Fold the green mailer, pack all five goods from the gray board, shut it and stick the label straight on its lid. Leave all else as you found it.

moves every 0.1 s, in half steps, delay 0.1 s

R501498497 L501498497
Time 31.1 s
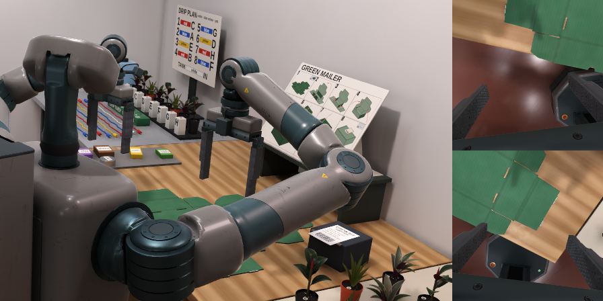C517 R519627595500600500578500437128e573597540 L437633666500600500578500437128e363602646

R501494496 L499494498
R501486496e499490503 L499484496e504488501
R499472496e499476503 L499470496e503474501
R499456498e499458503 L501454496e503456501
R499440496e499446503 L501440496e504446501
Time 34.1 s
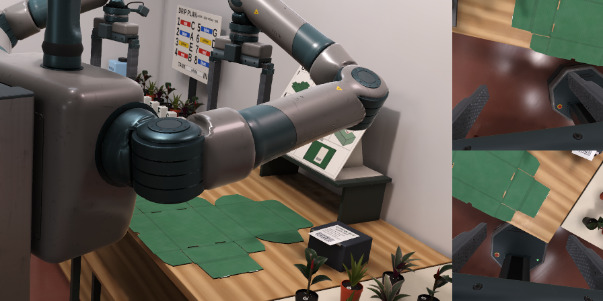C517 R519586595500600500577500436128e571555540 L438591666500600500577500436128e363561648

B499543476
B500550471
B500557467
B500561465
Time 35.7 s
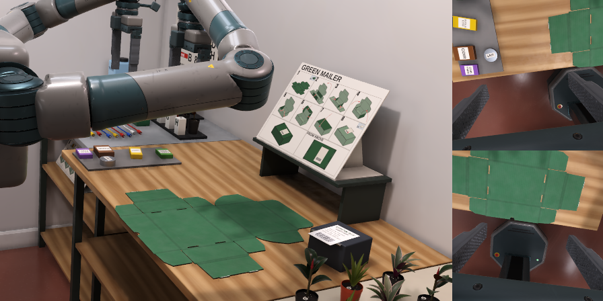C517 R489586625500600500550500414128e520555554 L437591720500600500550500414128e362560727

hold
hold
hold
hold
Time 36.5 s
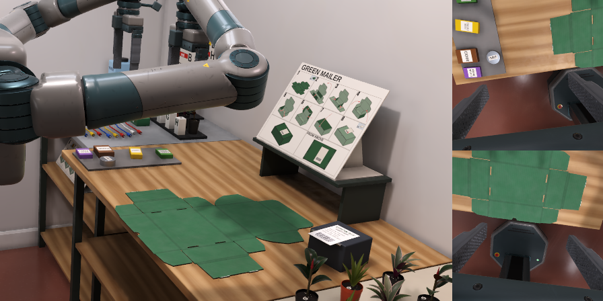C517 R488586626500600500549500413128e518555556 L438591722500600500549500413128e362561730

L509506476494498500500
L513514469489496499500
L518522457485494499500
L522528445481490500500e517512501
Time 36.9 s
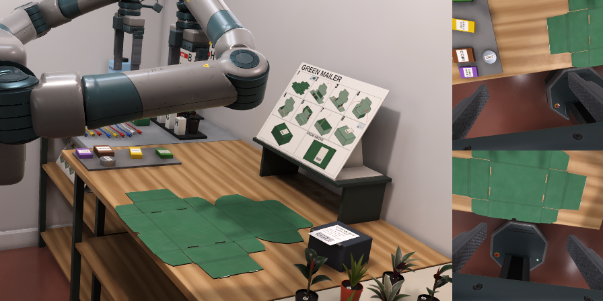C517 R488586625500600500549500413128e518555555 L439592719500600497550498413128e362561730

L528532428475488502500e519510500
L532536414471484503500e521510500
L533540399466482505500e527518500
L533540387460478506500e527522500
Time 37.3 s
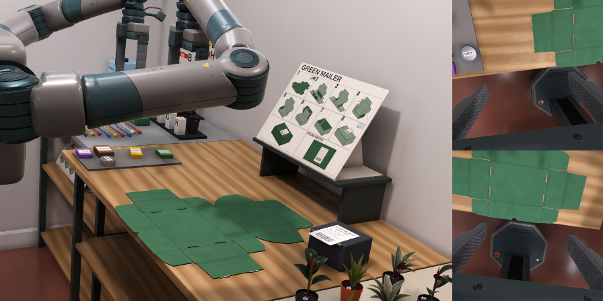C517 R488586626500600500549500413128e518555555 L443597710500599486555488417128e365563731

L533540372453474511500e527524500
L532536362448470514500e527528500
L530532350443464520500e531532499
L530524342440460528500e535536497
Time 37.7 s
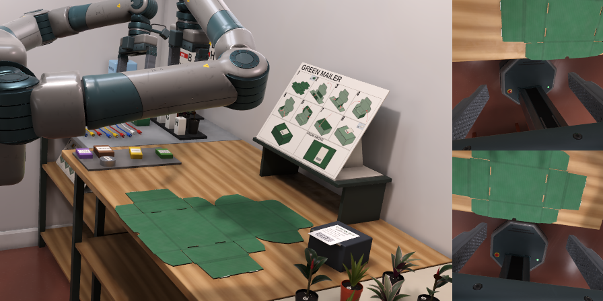C517 R488586626500600500549500413128e518555555 L448604692499593464566473430128e369566730

L527516334436454537500e539544498
L528506332433450546500e539548496
L528494332428448557500e538550494
L532486337427444567500e540552494
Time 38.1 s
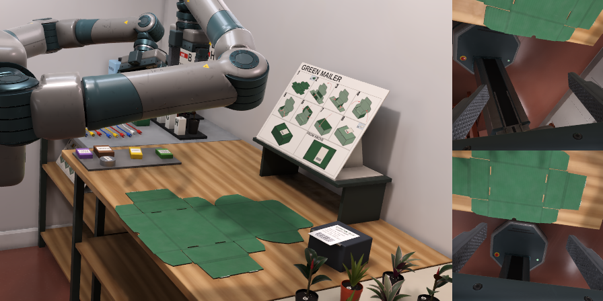C517 R488585626500600500549500413128e518555556 L453608667496576435585468457128e374571730

L538476343425442580500e541554491
L548470353425440593500e541558489
L559468368424440604500e538562488
L570472383424442617500e539570483
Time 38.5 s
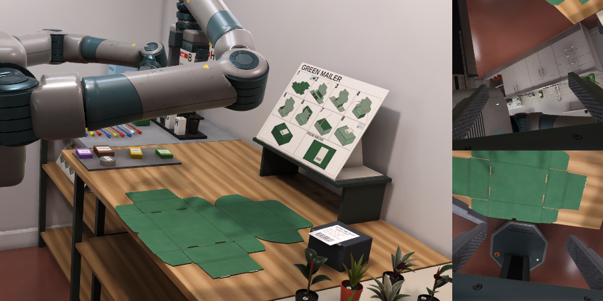C517 R488586626500600500549500413128e518555556 L459605643496543410600496494128e380579729

L582482401425444627500e534572483
L596494419425444635500e532570481
L611510440427446641500e530562482
L622524461431446639500
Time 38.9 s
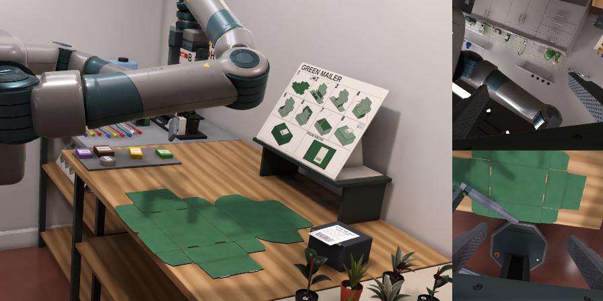C517 R488586626500600500549500413128e518555556 L470602626510505401580559511128e386589727

L631536482439446633500
L629544497448444621500
L624550507459446608500e526510490
L614550510470448596500e532498490
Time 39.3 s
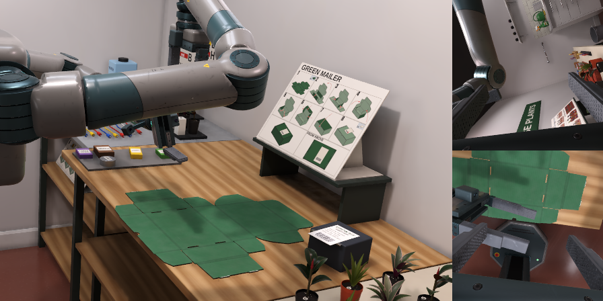C517 R488586626500600500549500413128e518555556 L490606621541490409517598497128e390596724

L602550512480450584500e537486490
L589550510488454575500
L573552506493456571500
L556556505496458568500
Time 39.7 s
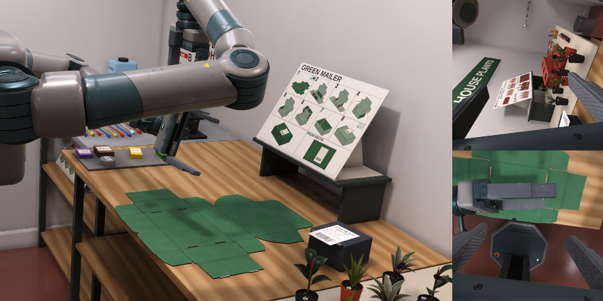C517 R488586626500600500549500413128e518555556 L507614623565504424472594481128e395595723

L537562503498462568500e546478485
L518568505500464567500e542478487
L501570504504466566500e545476484
L484572503507468567500e543476484
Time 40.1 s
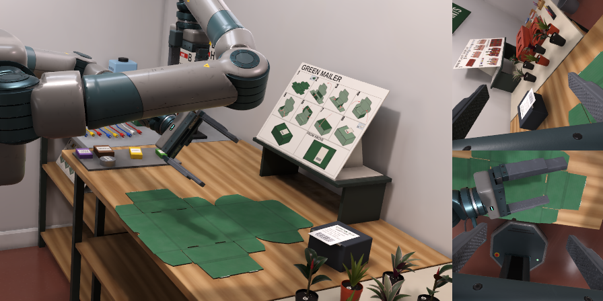C517 R488586626500600500549500413128e518555556 L515623624574528439445578470128e402592721

L470574503510470566500e543474484
L453570504512472563500e543474482
L442566508515474560500e541470483
L432560509517478560500e537476484
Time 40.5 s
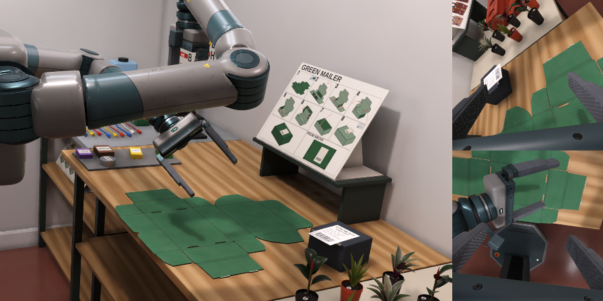C517 R488586626500600500549500413128e518555556 L512635625568556452427556461128e408589718

L424554512518480557500e538474482
L418548513519482555500e536474482
L414540515523482552500e536476482
L411530518523484547500e534478481
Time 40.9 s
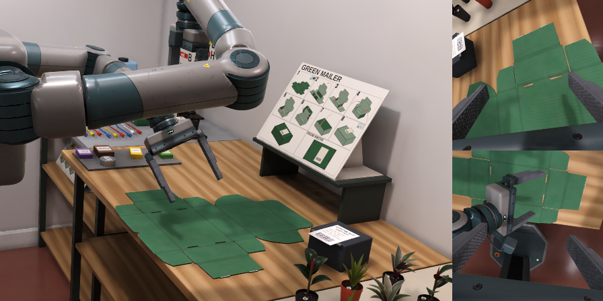C517 R488586626500600500549500413128e518555556 L501644627552578465418535456128e413585716

L412524520525486545500e531480484
L415516523523488541500e527480485
L419510523522490537500e526482483
L424506524522492535500e523482486
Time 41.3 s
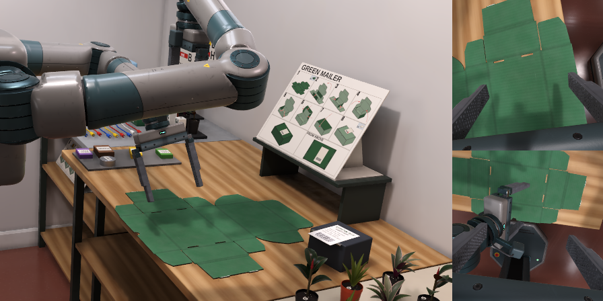C517 R488586626500600500549500413128e518555556 L487649630534592479415520452128e417582714

L429500522520492531500e521486487
L436498522521494527500e518488490
L442494521518496524500e519490486
L449494518517496520500e515494489
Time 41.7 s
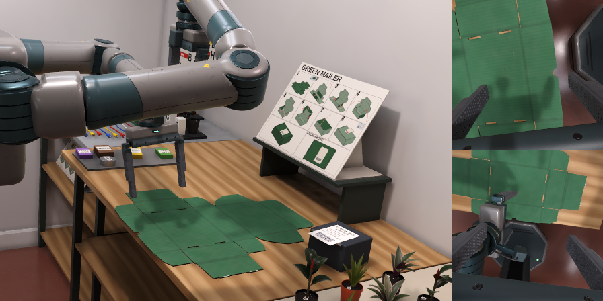C517 R488586626500600500549500413128e518555556 L476650634518598491414511450128e420579712

L457492516514498519500
L464492513513498515500
L474492510510498512500
L481494506
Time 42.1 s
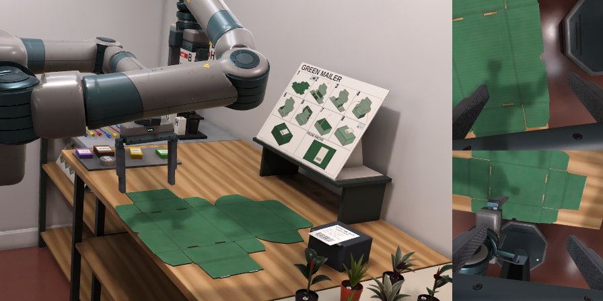C517 R488586626500600500549500413128e518555556 L469649637508600499414506449128e422578711

L489496504
L494498502503500501500
hold
hold
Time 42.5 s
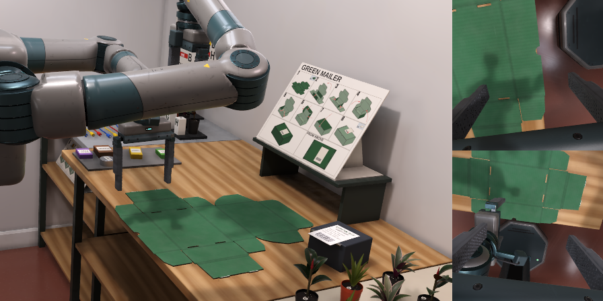C517 R488586625500600500549500413128e518555556 L467648638505600502414505449128e422577711

hold
hold
L497498497
L496496495
hold
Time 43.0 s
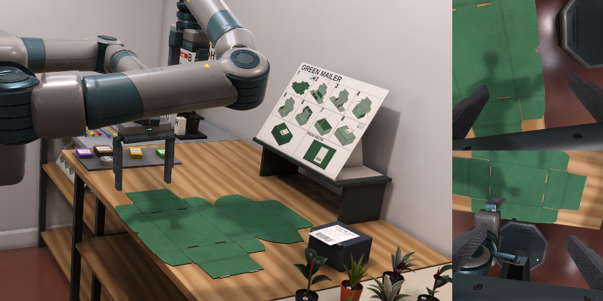C517 R488586626500600500549500413128e518555556 L467649638505600503414505449128e423577710

hold
hold
R509540516513498502479e512512471 L499532498500500500468
R517584534527496504460e522518438 L499566498500500500460
R528620548537494505460e530532415 L497598499500500500460
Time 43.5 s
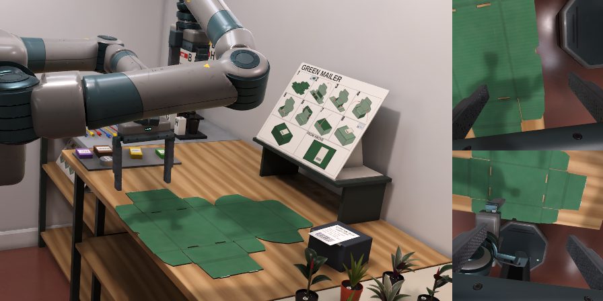C517 R488586626500600501550501413127e518555555 L467649638505600503414506449124e423577710

R531634553544494505469e530564417 L499602498500500500471
R532636555544492507500e527596426 L497576499
R530636555546492506479 L497542499
R528636556546492506500
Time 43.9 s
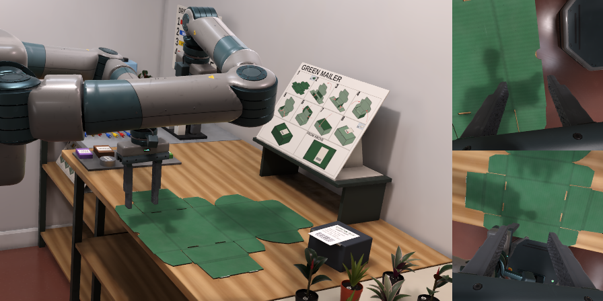C517 R493606634497598521552520417065e523563543 L467664638504600502414505449064e422587710

R528634556546494506480
R528634556546494506500
R530634555546494506485
R529636552544494505500
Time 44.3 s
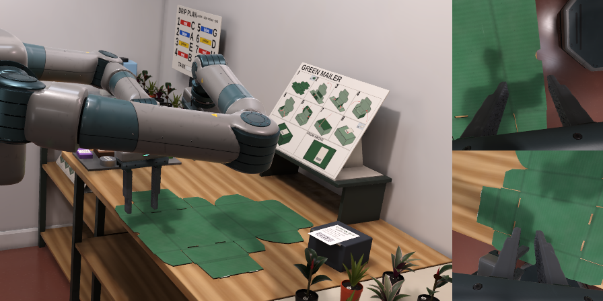C517 R498627643491590543554540426023e525584534 L467666638505600502414505449064e422588710

R525636547541494504494
R520640536532496502500
R512636525523498501500
R507602515
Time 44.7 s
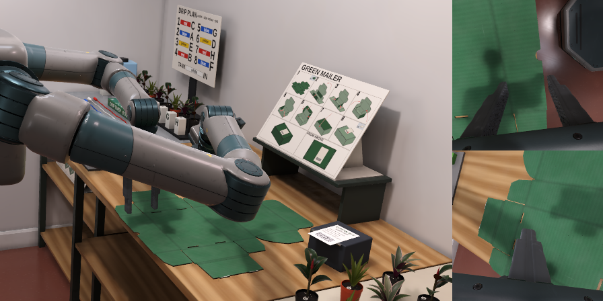C517 R502648651487578561555557438000e521605526 L467666638505600502414505449064e422588710

R502560506506500500500
hold
hold
hold
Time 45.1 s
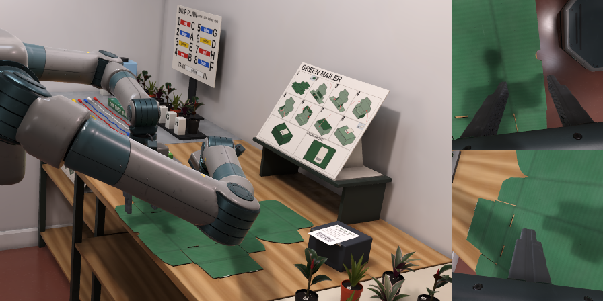C517 R503661653486575565555560442000e518614524 L467666638505600502414505449064e422588710

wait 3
R497496499
hold
hold
R497496499e507484502
Re516460503
Re523436507
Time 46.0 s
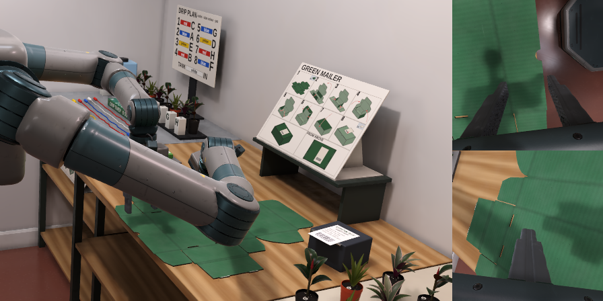C517 R503661653486575565555560442000e518614524 L467666638505600502414505449064e422588710

Re526422509
Re525416511
Re523414512
R497498499e519416519
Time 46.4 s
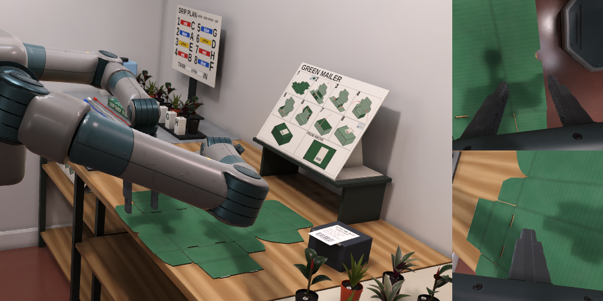C517 R503661653487575565555560442000e522603525 L467666638505600502414505449064e422588710

Re516414524
Re513412527
Re510412531
Re506418532
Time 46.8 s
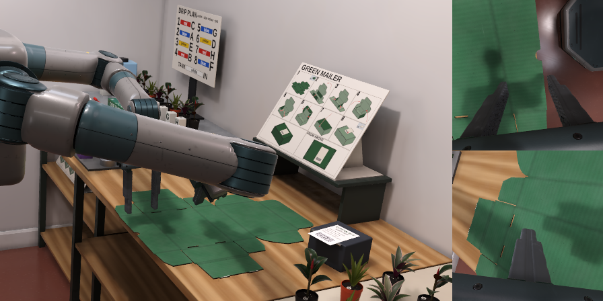C517 R503661653486575565555560442000e524589528 L467666638505600502414505449064e422588710

hold
hold
R499500496
hold
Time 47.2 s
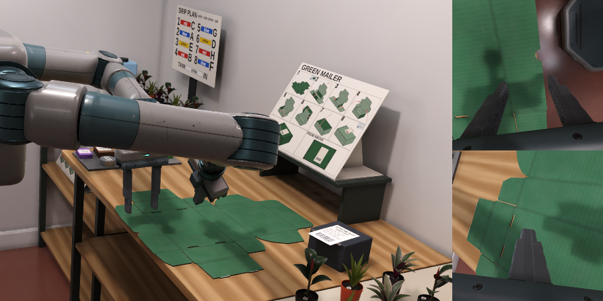C517 R503661653486575565555560442000e525579531 L467666638505600502414505449064e422588710

hold
R497498499
hold
R496504499 L497508497
R490528495 L490540495
R485554492 L484568490500502500500
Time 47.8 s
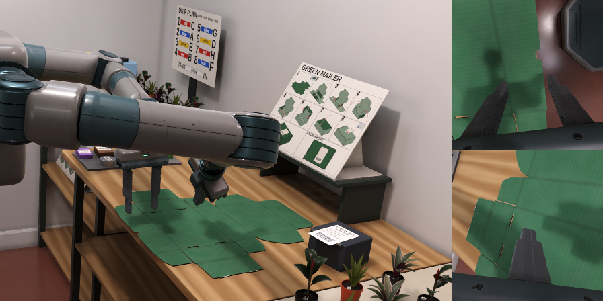C517 R503661653486575565555560442000e525579531 L467666638505600502414505449064e422588710

R484568490500502500500e495550504 L485564492
R487566493e494546508 L490540495
R492560494
R494556494
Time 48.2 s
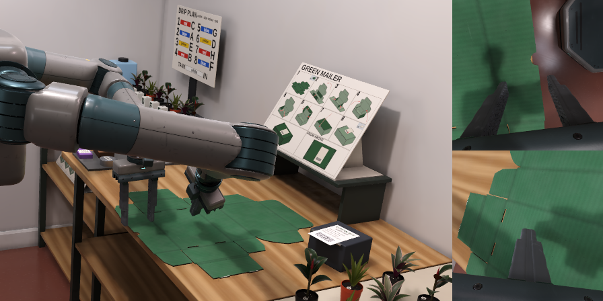C517 R502670652487575565554560442000e525585531 L465675637504600502414505449064e422594709

R496552495
R496548495
R496542495
hold
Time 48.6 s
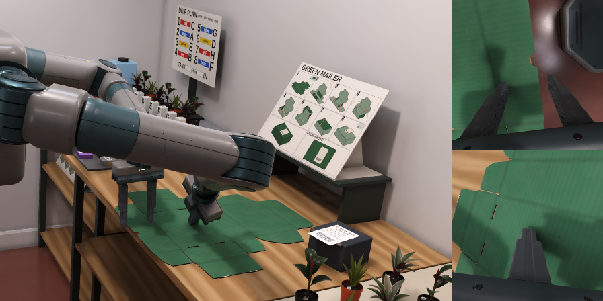C517 R501676651487574566554561442000e524590531 L464675637505600502414505449064e422595709

hold
hold
hold
hold
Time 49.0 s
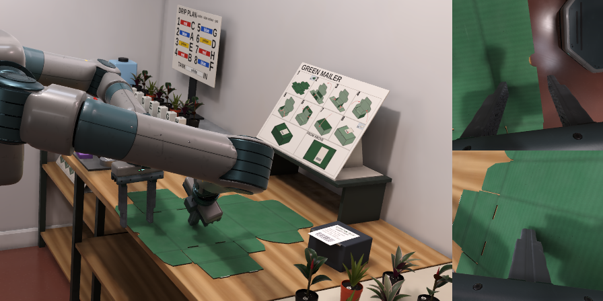C517 R501676651486573567554562443000e524591531 L464676637505600502414505449064e421595709

hold
hold
L501498504
L502498506
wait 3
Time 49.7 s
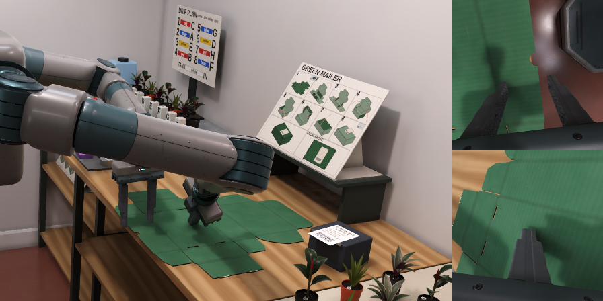C517 R501676651486573567554562443000e524591531 L465675637505600502414505449064e421595709

L503506503507500489500
L506510506514500479500
L506514506518500469500
L509514508519500467500
L513510508513500475500
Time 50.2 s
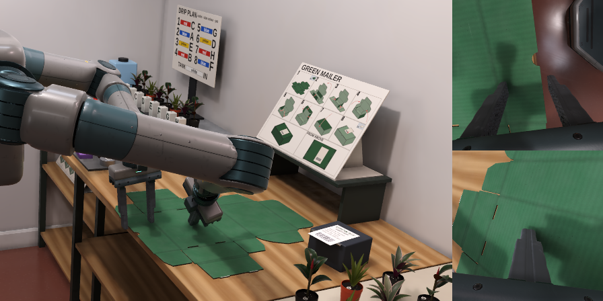C517 R501676651486573567554562443000e524591531 L465677638513599508415515450064e422596708

L518504511
L521500512
L518500511
L516494510
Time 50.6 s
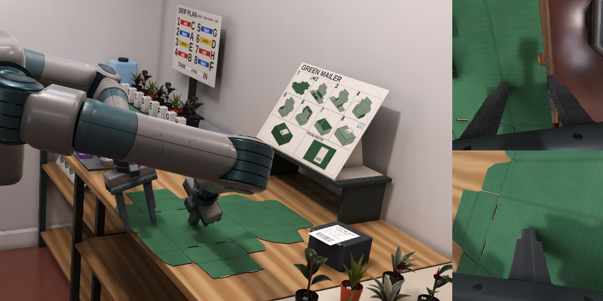C517 R501676651486573567554562443000e524591531 L467678639523596514417527451065e422598708

L516488510
L516482512500498500500
L518476511499498503500
L521472514496498508500
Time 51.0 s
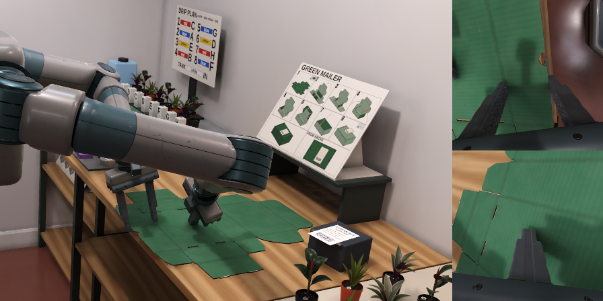C517 R501676651487573567554562443000e524591531 L468677639522597513416525451066e422597708

L524470516495500510500
L527468519492500513507
L531468518492498513500
R496540495 L533466517490498514500
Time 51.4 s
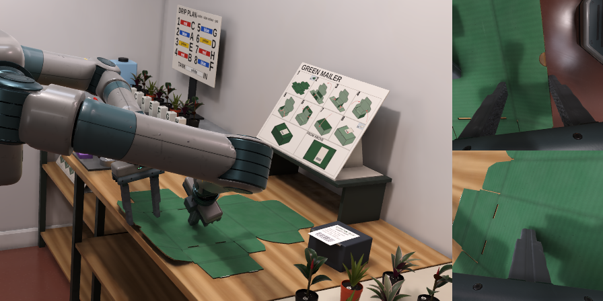C517 R501676651487573567554562443000e524591531 L469673640515599509415517451066e422593709

L535466518491498511500
L538466520494498508500
L538470521495498504500
L540476521498498501500
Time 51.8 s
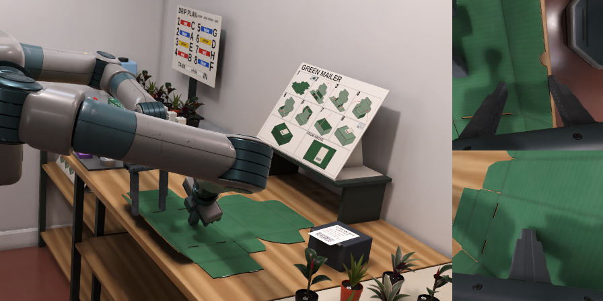C517 R501676651487573567554562443000e524591531 L472667642505600503414506450066e422589709

L541484523499498498490
L539490523494498494500
L533494523486500494495
L526494523477500493500
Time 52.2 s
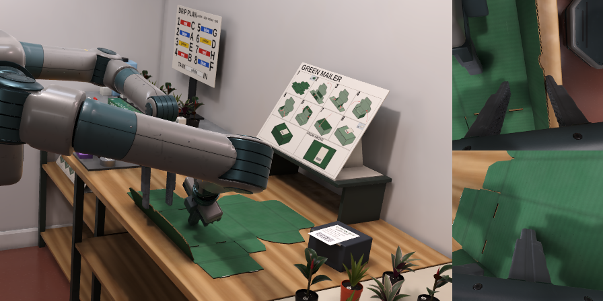C517 R501676651486573567554562443000e524591531 L477664645503600502414504450057e423586710

L524496524475500493485
L529498524472500490500
L536504526470500486492
L543516530472498484500
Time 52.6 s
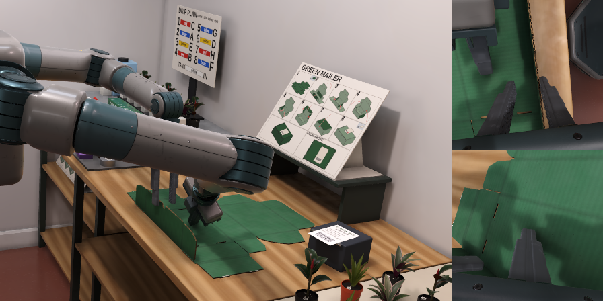C517 R501676651486573567554562443000e524591531 L481663647507599489414500449038e416588714

L546528532479500486500e463528516
L545540530486500490500
L540550527
L532554521
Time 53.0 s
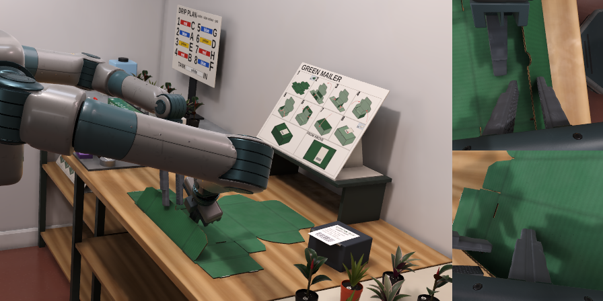C517 R501676651486573567554562443000e524591531 L487666651514596476414499449031e410593717

L524552517
L519548515
hold
hold
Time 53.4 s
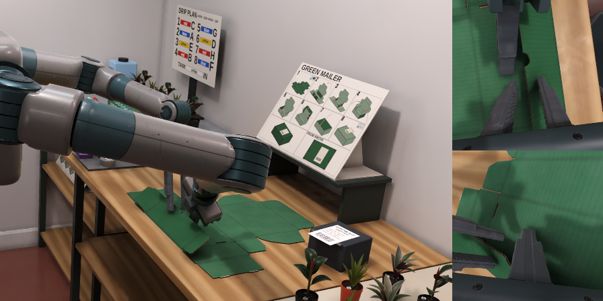C517 R501676651487573567554562444000e524592531 L490670653513595473414498450033e411595715

L512538511503498495507
hold
hold
hold
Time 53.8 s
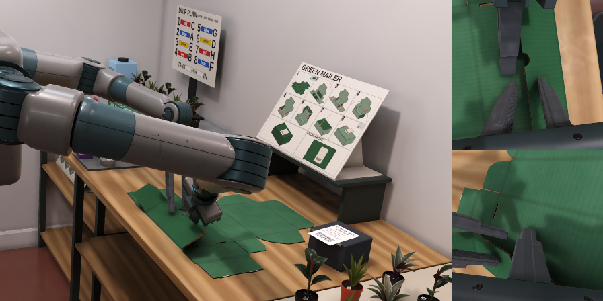C517 R501676651487573568554562444000e524592531 L491671653513595473414497450033e411596715

hold
L504518505503500497500
hold
hold
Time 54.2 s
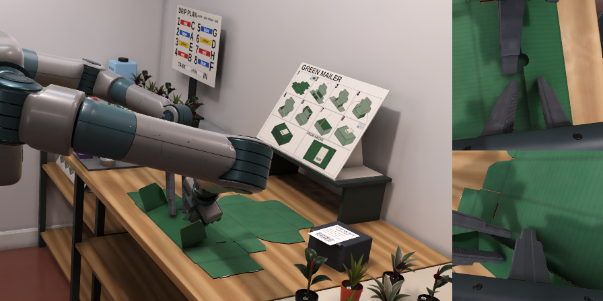C517 R501676651487573567554562443000e524591531 L492673654514595473414498449032e411597715

hold
hold
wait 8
L496496501
L489474497
